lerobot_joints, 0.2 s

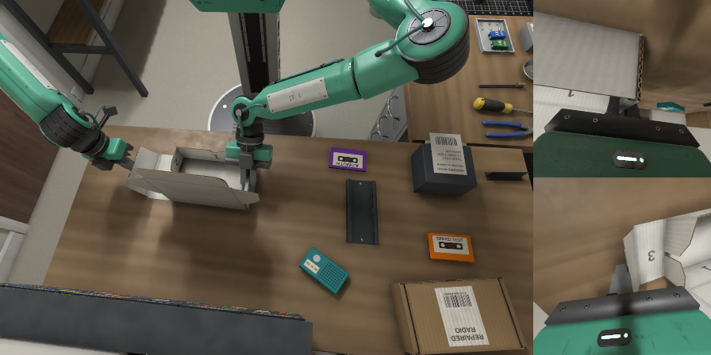R joints 98 52 -123 104 -79 50 -133, 557 -253 34, 2 29 -96, 5 96 29, 0. L joints 93 23 -123 113 32 -68 111, 596 67 37, 68 -3 -74, 5 100 0, 9. Torso joints 634. Base. Camera 857 179 752, -38 -9 -92, -10 99 -5
{"right_j1.pos": 98.3, "right_j2.pos": 52.3, "right_j3.pos": -122.6, "right_j4.pos": 104.5, "right_j5.pos": -79.2, "right_j6.pos": 50.3, "right_j7.pos": -132.7, "right_grip.pos": 0, "left_j1.pos": 92.7, "left_j2.pos": 23.5, "left_j3.pos": -123.0, "left_j4.pos": 113.2, "left_j5.pos": 31.7, "left_j6.pos": -68.0, "left_j7.pos": 111.0, "left_grip.pos": 8, "t1.pos": 634.3, "forward.pos": 0.0, "left.pos": 0.0, "turn_left.pos": 0.0}

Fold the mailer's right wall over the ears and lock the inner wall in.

{"right_j1.pos": 99.7, "right_j2.pos": 45.0, "right_j3.pos": -125.5, "right_j4.pos": 104.5, "right_j5.pos": -86.2, "right_j6.pos": 54.0, "right_j7.pos": -121.7, "right_grip.pos": 0, "left_j1.pos": 92.8, "left_j2.pos": 23.4, "left_j3.pos": -122.9, "left_j4.pos": 113.0, "left_j5.pos": 32.1, "left_j6.pos": -67.7, "left_j7.pos": 110.8, "left_grip.pos": 0, "t1.pos": 631.4, "forward.pos": 0.0, "left.pos": -0.1, "turn_left.pos": 0.0}
